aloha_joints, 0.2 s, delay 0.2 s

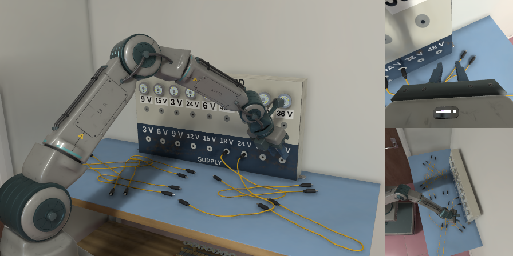R joints -1 42 -22 83 45 23 -39, 770 -150 115, 62 -9 -78, -14 -99 0, 32. Torso joints 429. Base. Camera -253 -696 545, 72 63 -29, 66 -75 -2
[-0.022, 0.724, -0.385, 1.455, 0.785, 0.402, -0.682, 0.29, 0.429, 0.000, 0.000, 0.000]

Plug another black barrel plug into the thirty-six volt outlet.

[-0.077, 0.906, -0.615, 1.278, 0.774, 0.455, -0.352, 0.29, 0.430, 0.000, 0.000, 0.000]
